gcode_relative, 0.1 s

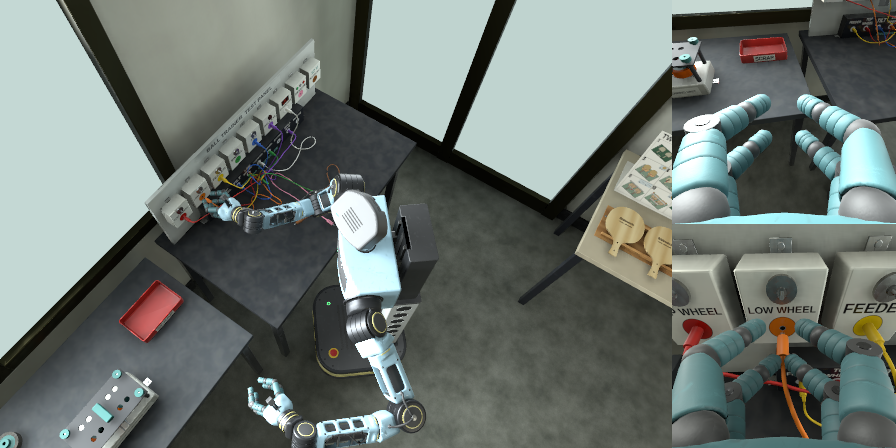R 564 -335 211, 72 -63 -29, -66 -76 0, 23, tips 19 -23 131, 19 17 131, -19 7 131, -19 -10 131. L 403 358 254, 58 -70 -42, -77 -64 0, 21, tips 19 19 131, 19 -19 131, -19 -19 131, -19 19 131. Base. Camera 232 569 1731, -7 -45 -89, -99 10 3

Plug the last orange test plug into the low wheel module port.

T1 G91 G1 X1.2 Y-0.9 Z0.4 A0.0 B0.0 C0.0 S23.1
T2 G91 G1 X0.0 Y0.0 Z0.0 A0.0 B0.0 C0.0 S21.8
